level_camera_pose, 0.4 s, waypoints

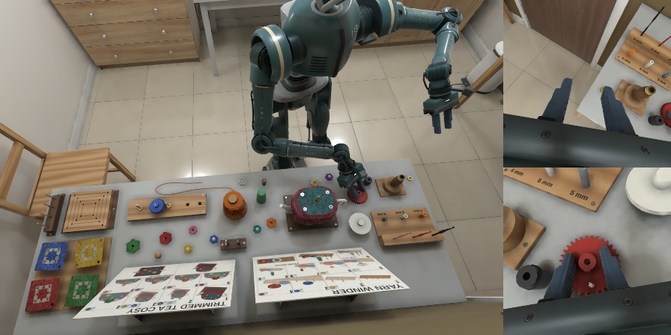R 422 1024 382, 49 71 -50, -71 -1 -70, 34. L 694 822 561, 31 71 -63, -90 1 -44, 40. Base. Camera 1052, -2 90 44, 100 2 0
R606756346549571450429499430034 L674706390531571437410501456040 B500500500

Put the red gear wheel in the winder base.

R606756346549571450429499430000 L674705390
